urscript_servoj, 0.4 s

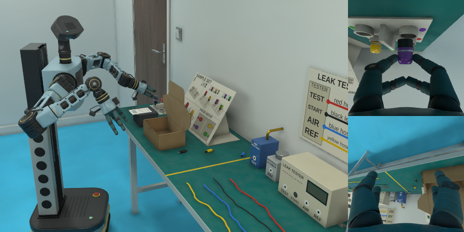R joints -47 61 73 140 77 -93 -69, 363 -421 169, 51 -9 -86, 3 100 -9, 112, tips 19 -66 131, 19 66 131, -19 66 131, -19 -66 131. L joints 78 72 -97 133 11 -73 8, 527 280 88, 85 21 -48, -27 96 -7, 26, tips 20 20 132, 19 -23 134, -19 -7 108, -19 7 108. Torso joints 579. Base. Camera 503 -2026 831, 6 93 -36, 100 -6 1
servoj([-0.8152, 1.0712, 1.2767, 2.4421, 1.3414, -1.6169, -1.2117]) # right
rq_move(0) # right
set_thumb([0.019, -0.066, 0.131]) # right
set_index([0.019, 0.066, 0.131]) # right
set_middle([-0.019, 0.066, 0.131]) # right
set_ring([-0.019, -0.066, 0.131]) # right
servoj([1.3610, 1.2525, -1.7010, 2.3233, 0.1939, -1.2771, 0.1395]) # left
rq_move(195) # left
set_thumb([0.020, 0.020, 0.132]) # left
set_index([0.019, -0.023, 0.134]) # left
set_middle([-0.019, -0.007, 0.108]) # left
set_ring([-0.019, 0.007, 0.108]) # left
set_torso([0.579])
set_base([0.000, 0.000, 0.0000])

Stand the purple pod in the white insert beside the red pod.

servoj([-0.8158, 1.0704, 1.2762, 2.4426, 1.3407, -1.6162, -1.2120]) # right
servoj([1.3597, 1.1778, -1.7418, 2.3057, 0.1344, -1.4066, 0.1494]) # left
rq_move(229) # left
set_thumb([0.020, 0.012, 0.131]) # left
set_index([0.019, -0.012, 0.132]) # left
set_middle([-0.019, -0.005, 0.107]) # left
set_ring([-0.019, 0.005, 0.107]) # left
set_base([0.000, 0.000, -0.0001])
